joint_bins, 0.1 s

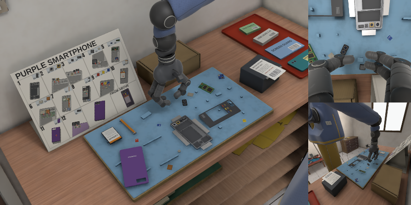R joints 99 22 -115 98 -68 8 88, 748 -54 53, -6 1 -100, 22 98 -1, 25, tips 0 -25 159, 15 23 160, -15 23 160. Torso joints 704. Camera -46 645 1034, 58 -45 -68, -67 -74 -8

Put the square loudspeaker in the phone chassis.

127 126 128 120 129 127 131 43 128 128 128 128 128 128 128 128 128 127
